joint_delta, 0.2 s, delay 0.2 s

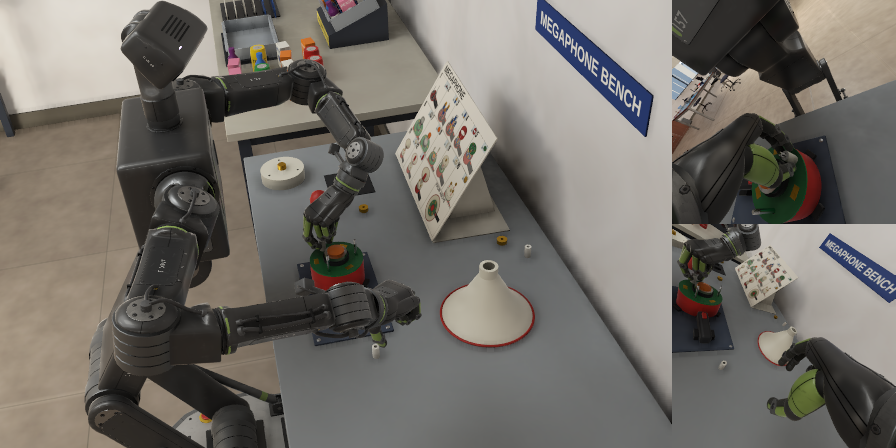R joints 64 105 -74 116 131 -42 -53, 362 -378 200, 15 16 -98, 69 69 22, 51, tips 15 13 125, 24 80 126, 6 79 125, -10 40 66, -22 39 59. L joints 81 26 -98 102 120 -77 -92, 297 36 96, -6 -3 -100, 94 34 -6, 15, tips 15 -31 124, 24 -61 125, 7 -61 125, -10 -43 56, -22 -42 51. Torso joints 453. Base. Camera 166 -1356 1163, 10 80 -59, 98 -18 -8

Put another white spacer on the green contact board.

R500500500500500500500501t500500500i500500500m500500500r500500500l500500500 L505501504504504496505505t500503500i500497500m500497500r500503507l501502506 B500500500
